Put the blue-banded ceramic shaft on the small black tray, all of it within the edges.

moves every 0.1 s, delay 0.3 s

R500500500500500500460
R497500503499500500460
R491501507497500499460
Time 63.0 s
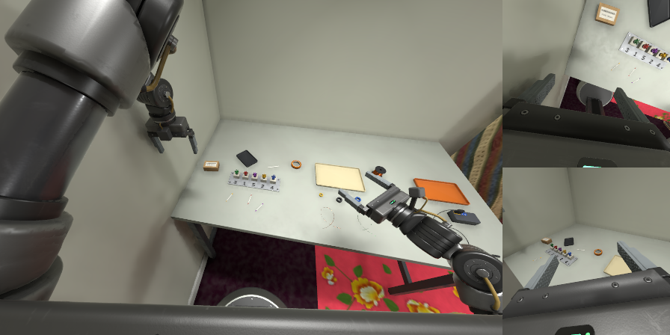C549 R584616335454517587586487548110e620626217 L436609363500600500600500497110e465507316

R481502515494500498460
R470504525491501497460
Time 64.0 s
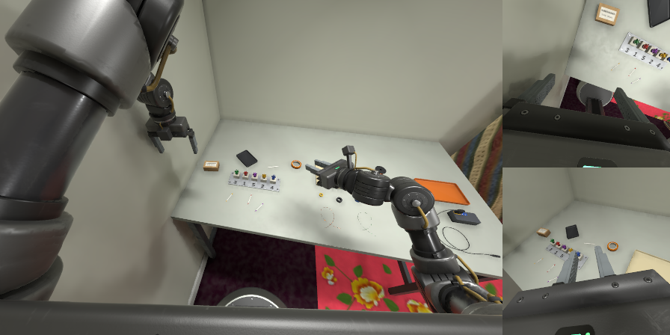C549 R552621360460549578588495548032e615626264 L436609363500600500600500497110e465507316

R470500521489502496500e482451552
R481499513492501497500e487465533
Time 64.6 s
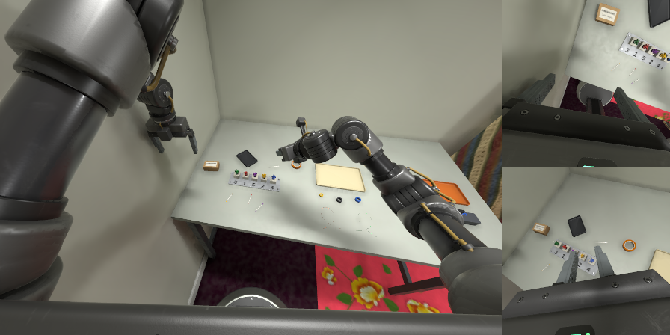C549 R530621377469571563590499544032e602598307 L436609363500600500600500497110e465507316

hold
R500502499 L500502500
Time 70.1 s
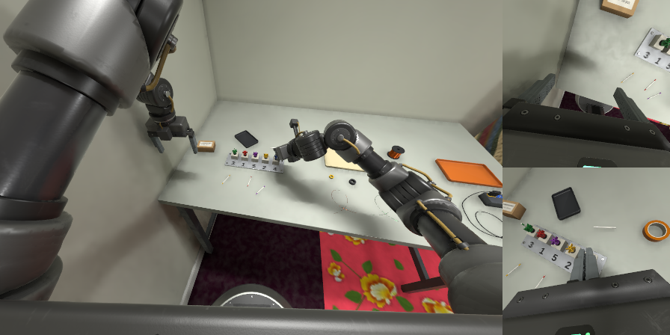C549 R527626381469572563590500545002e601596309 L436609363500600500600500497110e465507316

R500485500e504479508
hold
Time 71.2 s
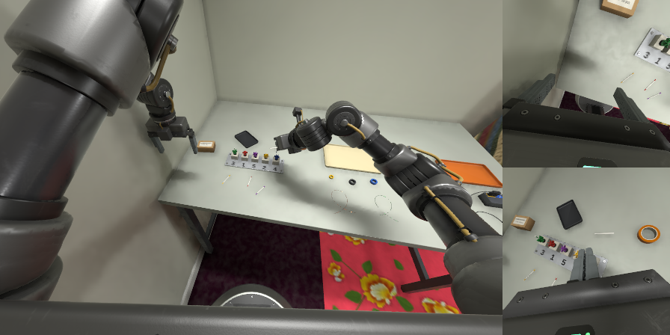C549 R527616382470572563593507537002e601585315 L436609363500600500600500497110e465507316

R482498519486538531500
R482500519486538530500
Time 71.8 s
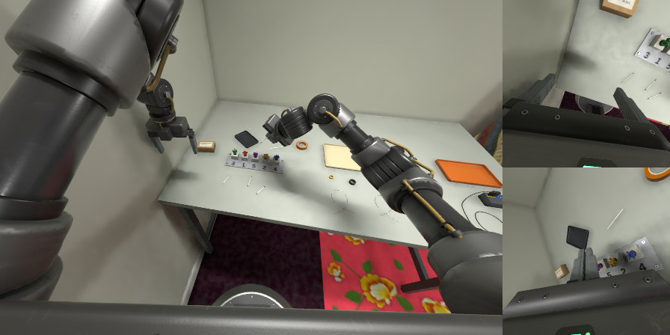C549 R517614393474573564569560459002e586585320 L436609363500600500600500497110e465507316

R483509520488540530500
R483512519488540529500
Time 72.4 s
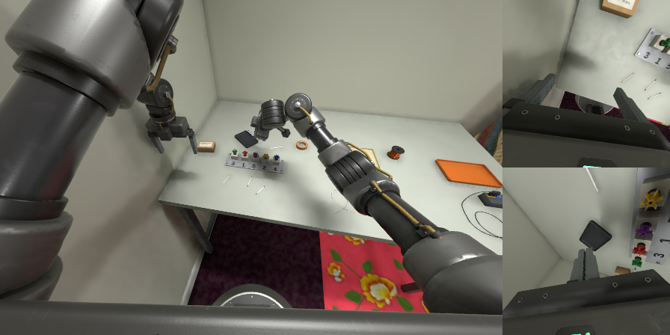C549 R506619406481576562468555423002e563589321 L436609363500600500600500497110e465507316

R490530512491537524500
R492532510494530519500
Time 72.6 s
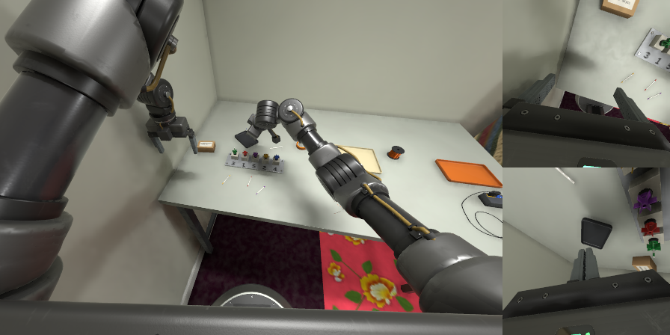C549 R502623410482578561437539432002e557591320 L436609363500600500600500497110e465507316

R496527506497518511500
R499520503
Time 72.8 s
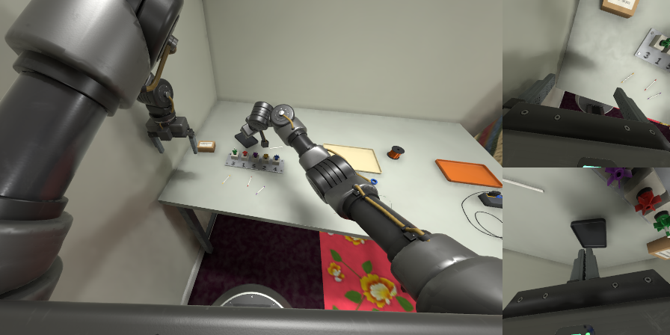C549 R499628413485579559414519452002e550591319 L436609363500600500600500497110e465507316

R501512502
R500506501
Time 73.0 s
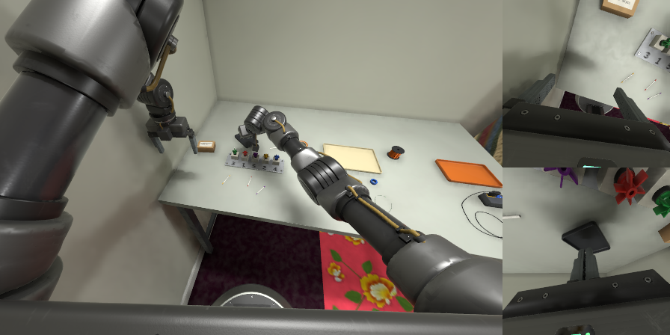C549 R498633414486580558405506468002e545591318 L436609363500600500600500497110e465507316

hold
hold
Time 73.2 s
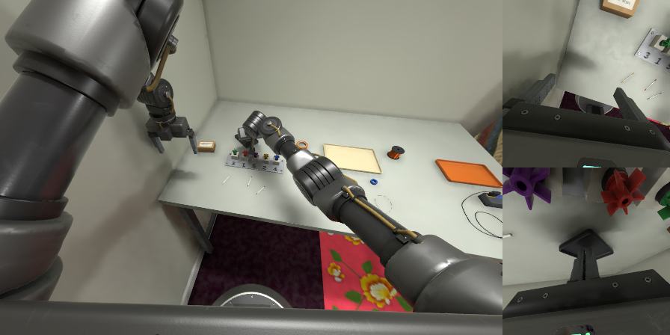C549 R497640415487581558402500479002e543591317 L436609363500600500600500497110e465507316

hold
hold
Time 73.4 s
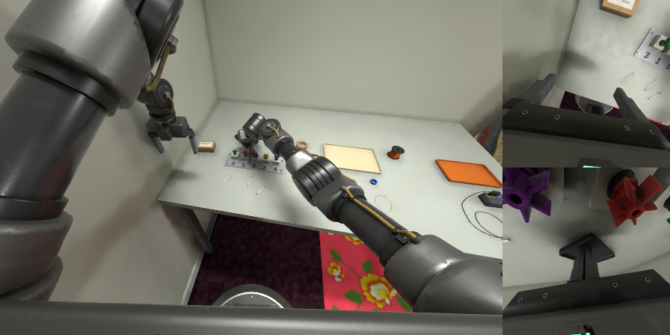C549 R497641416487580558402500478002e542590317 L436609363500600500600500497110e465507316

R500500500500500500518
hold
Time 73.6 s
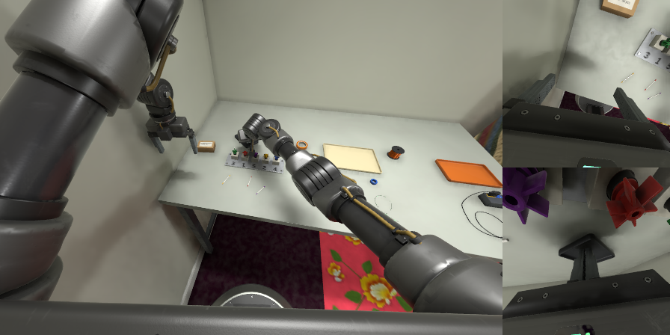C549 R497641416487580558402500478002e542590317 L436609363500600500600500497110e465507316

hold
hold
hold
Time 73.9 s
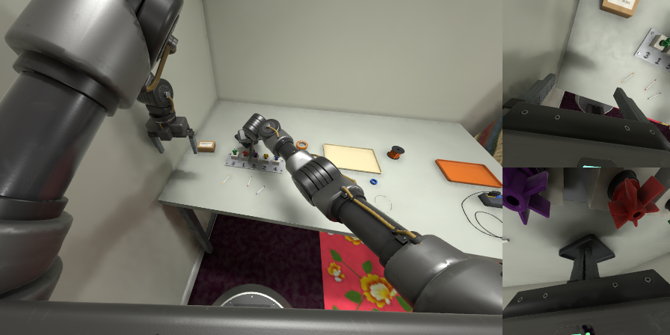C549 R497641416487580558402500478006e542590317 L436609363500600500600500497110e465507316

hold
R500497499
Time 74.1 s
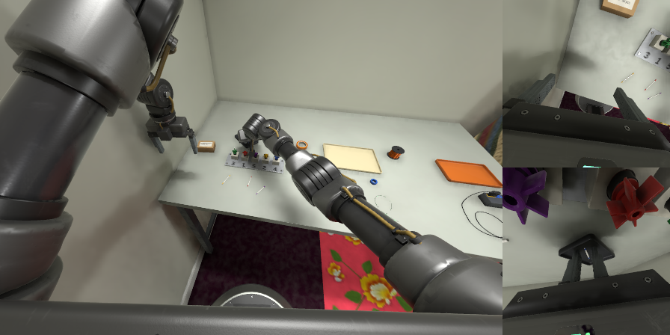C549 R497641416487580558402500478020e542590317 L436609363500600500600500497110e465507316

R501492499
R501482498
R501471495
R502462491
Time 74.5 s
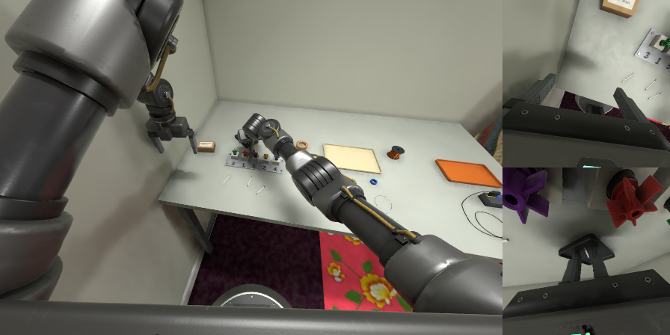C549 R497641416487580558402500478020e542591317 L436609363500600500600500497110e465507316

R504458486
R504463485
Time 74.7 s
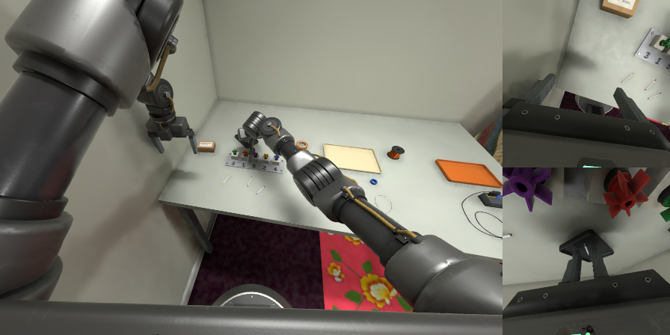C549 R497638415487580558402500478020e543591317 L436609363500600500600500497110e465507316

R503473488
R502486492
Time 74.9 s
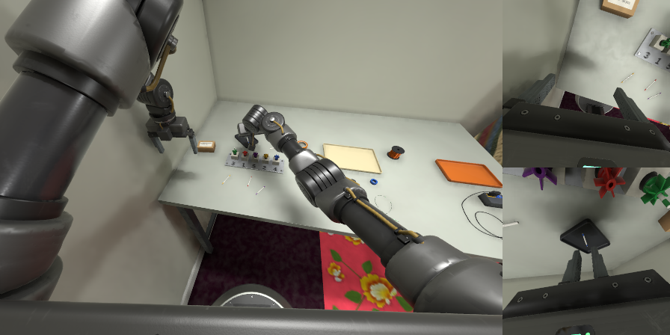C549 R497630414487580558402500478020e545592317 L436609363500600500600500497110e465507316

hold
R500499499
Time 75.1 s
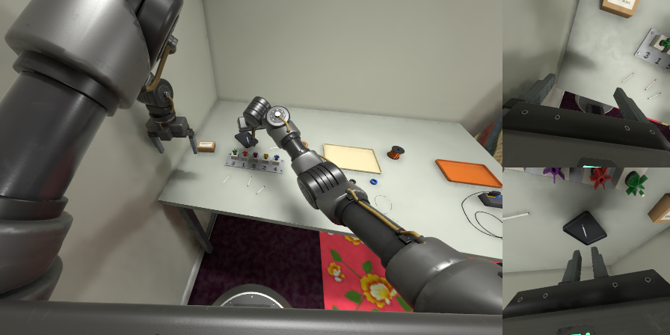C549 R498621410487580558402500478020e546594316 L436609363500600500600500497110e465507316

hold
hold
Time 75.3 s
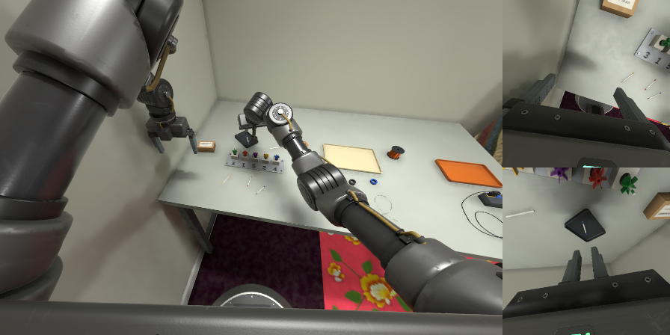C549 R499618409487580558402500478020e546595316 L436609363500600500600500497110e465507316

hold
hold
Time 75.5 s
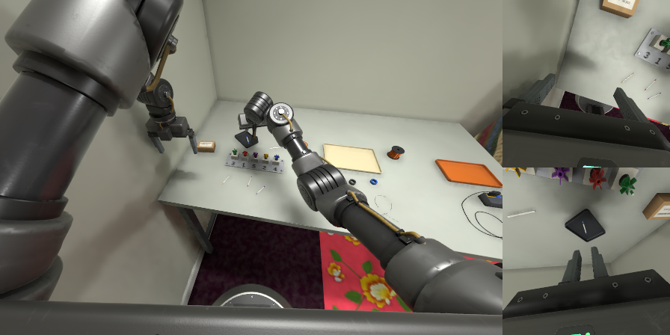C549 R499618408487580558402500478020e546595316 L436609363500600500600500497110e465507316

hold
hold
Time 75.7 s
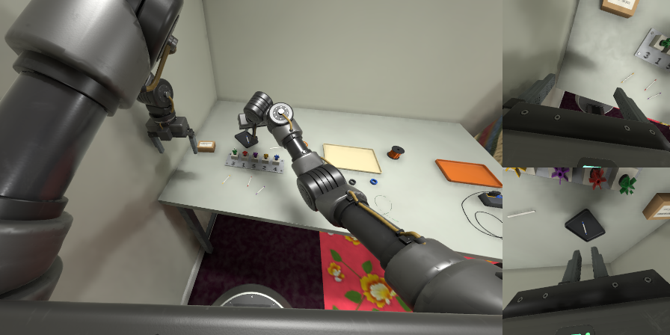C549 R499618408487580558402500478020e546595316 L436609363500600500600500497110e465507316

hold
hold
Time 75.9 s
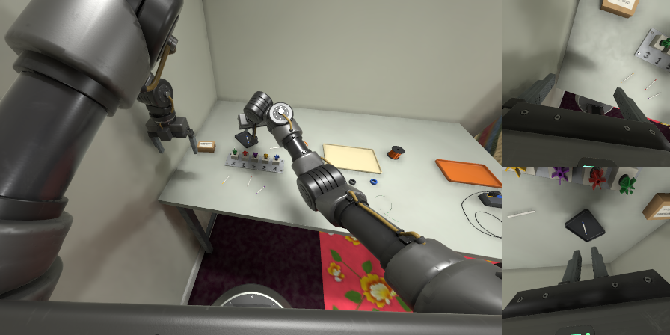C549 R499618408487580558402500478020e546595316 L436609363500600500600500497110e465507316

hold
hold
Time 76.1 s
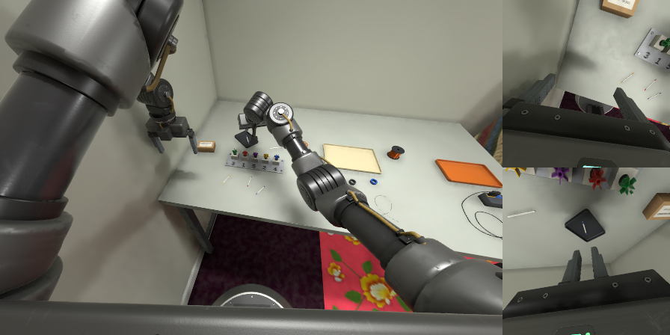C549 R499618408487580558402500478020e546595316 L436609363500600500600500497110e465507316

done
